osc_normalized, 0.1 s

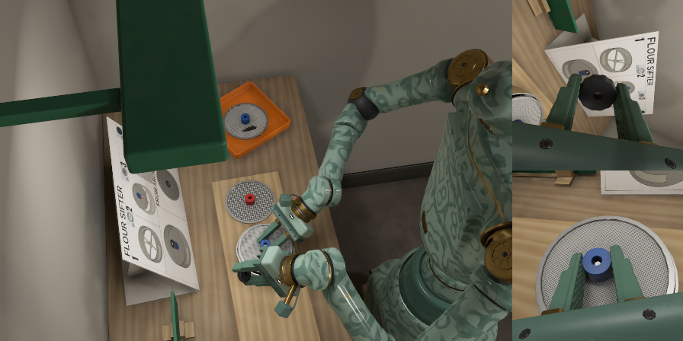R 554 37 88, 71 46 -54, 55 -84 1, 27. L 600 213 299, 77 -21 -60, 52 -33 79, 34. Base. Camera 550 762 1540, 2 -55 -84, -100 -1 -1

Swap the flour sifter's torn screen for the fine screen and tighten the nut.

[0.002, 0.004, -0.014, 0.000, 0.000, 0.000, 0.70, 0.000, 0.000, 0.000, 0.000, 0.000, 0.000, 0.54, 0.000, 0.000, 0.000]
